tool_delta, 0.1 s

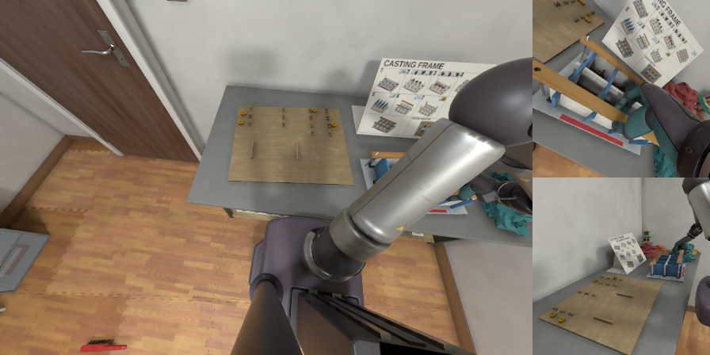R 580 542 215, 0 100 -3, 6 3 100, 19, tips 15 28 125, 24 61 126, 6 62 125, -10 43 56, -22 42 51. Base. Camera 672, 0 90 44, 100 0 0

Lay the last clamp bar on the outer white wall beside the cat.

R500500503500500500485t502520494i498489496m499492497r500500500l501499501 B500500500
